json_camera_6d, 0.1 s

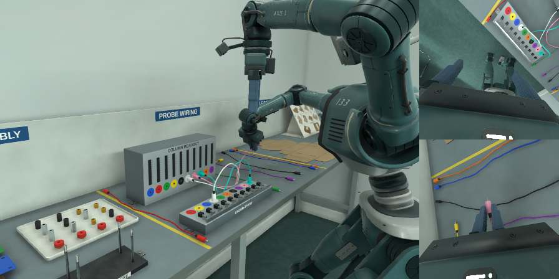R 216 41 1406, 24 67 70, 74 34 -58, 12. L 112 -87 721, -1 98 22, 20 -21 96, 110. Base. Camera 450, 1 -98 -22
{"right": {"position": [0.216, 0.041, 1.406], "rotation": [0.633, -0.654, 0.414, 0.736, 0.344, -0.583], "gripper": 0.012}, "left": {"position": [0.112, -0.087, 0.721], "rotation": [-0.980, -0.056, 0.192, 0.200, -0.213, 0.957], "gripper": 0.110}, "base": [0.000, 0.000, 0.000]}

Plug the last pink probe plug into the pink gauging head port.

{"right": {"position": [0.204, 0.021, 1.353], "rotation": [0.828, -0.458, 0.325, 0.550, 0.546, -0.632], "gripper": 0.000}, "left": {"position": [0.111, -0.087, 0.721], "rotation": [-0.980, -0.056, 0.192, 0.200, -0.213, 0.956], "gripper": 0.110}, "base": [0.000, 0.000, 0.000]}
